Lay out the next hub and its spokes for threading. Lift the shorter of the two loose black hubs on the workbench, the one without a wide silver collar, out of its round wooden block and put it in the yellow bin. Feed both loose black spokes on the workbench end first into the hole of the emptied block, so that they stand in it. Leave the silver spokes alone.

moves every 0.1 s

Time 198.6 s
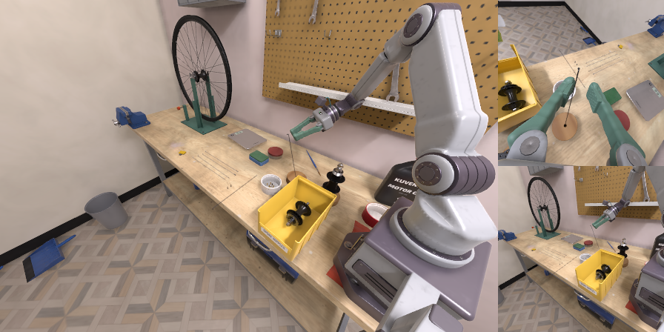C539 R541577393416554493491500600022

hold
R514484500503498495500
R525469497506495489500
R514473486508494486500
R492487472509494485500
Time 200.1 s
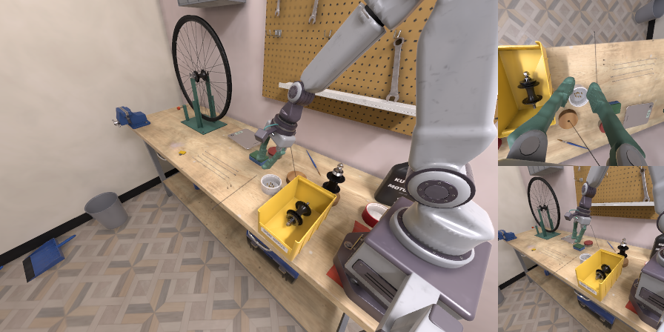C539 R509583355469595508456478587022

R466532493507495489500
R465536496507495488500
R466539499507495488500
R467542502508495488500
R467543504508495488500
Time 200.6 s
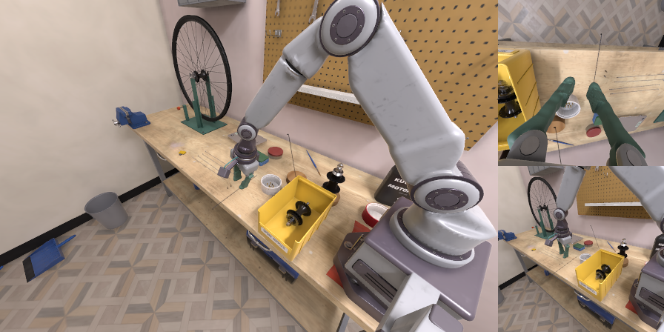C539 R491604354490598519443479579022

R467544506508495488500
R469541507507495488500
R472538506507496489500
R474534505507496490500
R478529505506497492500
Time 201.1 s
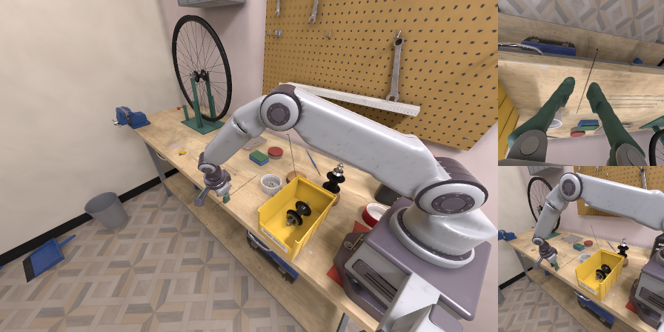C539 R476622357507595530433482572022

R482524504504497493500
R484522504504497494500
R485520503504498495500
R491512502502499497500
hold
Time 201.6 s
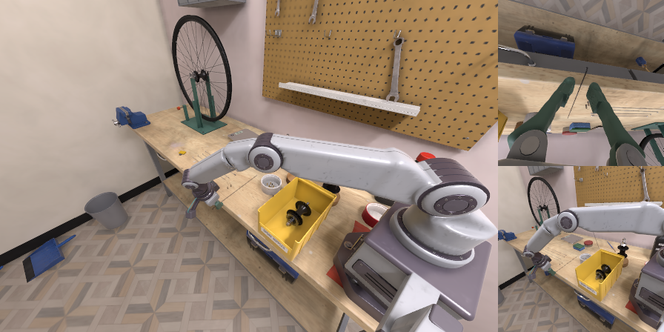C539 R468633358515592537428485568022

hold
hold
R499511501
R498521502
R498519502
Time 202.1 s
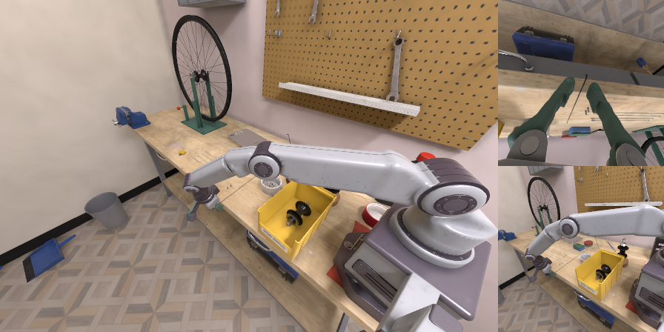C539 R468638359515592537428485568022

R498510502
hold
R500501500
hold
R500500500500500500478
hold
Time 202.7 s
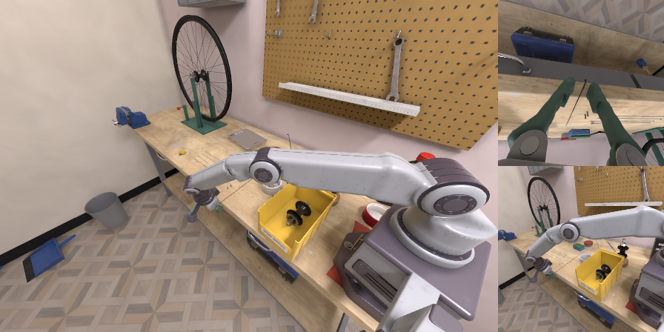C539 R467640359515592537428485568022

R500500500
hold
hold
hold
hold
hold
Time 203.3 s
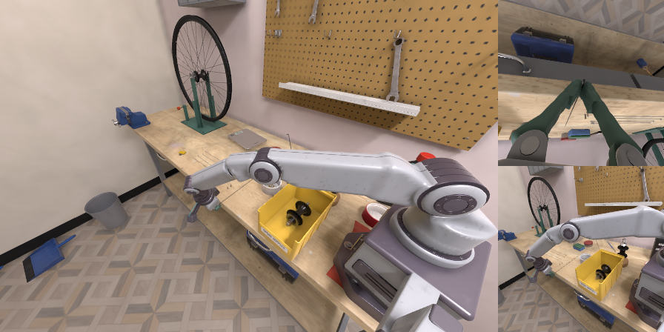C539 R467640359515592537428485568000

R502483500499501502500
R505466500498501503500
R508458500497502505500
R512461499495503507500
R516463499494504509500
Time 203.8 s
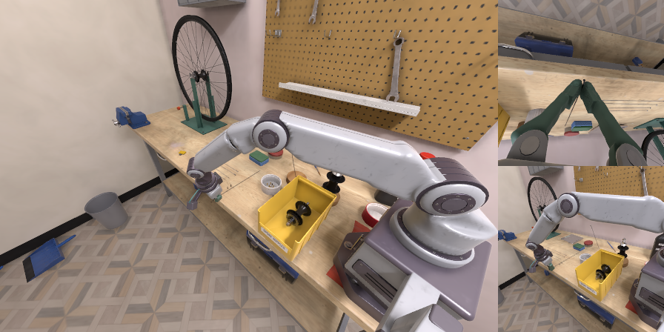C539 R470625359509594532432482571000

R519460499493505511500
R521456499492506512500
R523454500491506513500
R525454500491506513500
R526456501491506513500
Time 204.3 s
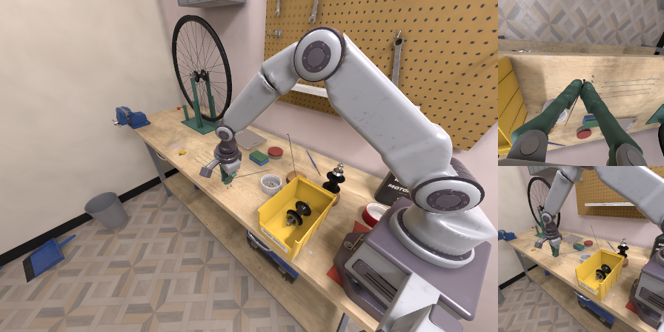C539 R481601359488597519444478580000

R528459503491506513500
R531463506491506514500
R532467507491506514500
R533470508490506514500
R535473509490505514500
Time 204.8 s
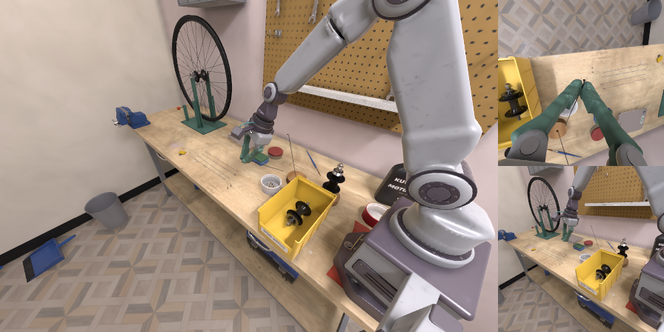C539 R498582362463593505460479589000

R537477510491505514500
R539479511491506514500
R539481513491506514500
R539483515491506514500
R539485517491505514500
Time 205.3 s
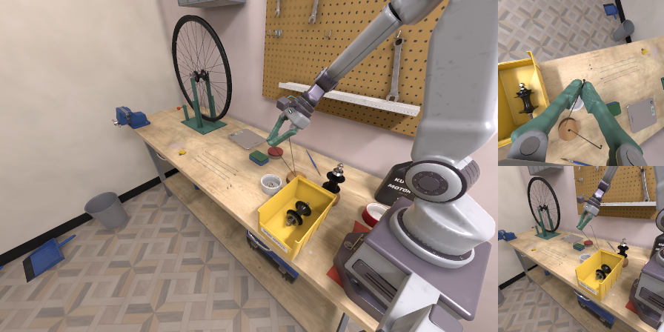C539 R519570368440580496475486596000

R538486519491505514500
R536490524491506514500
R534493530491506514500
R531498537491506513500
R527503540492505512500
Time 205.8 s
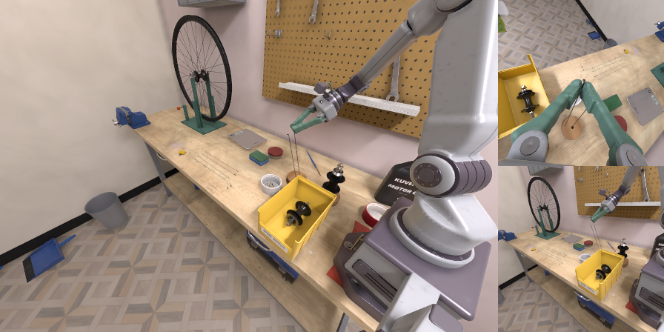C539 R536565380422562492487496599000

R516504527495503508500
R506502510
hold
hold
hold
hold
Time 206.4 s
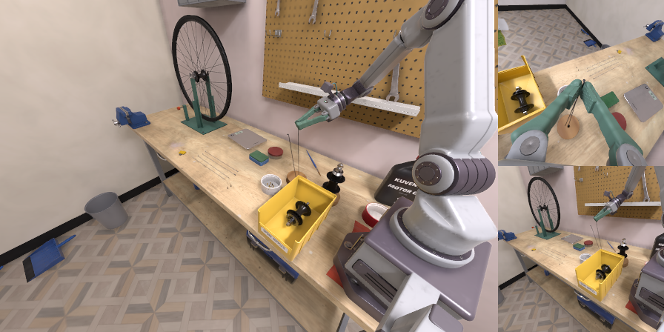C539 R542566390416554492491501600000

R499501501
R498501503
R498502505
R498503505
R498503504
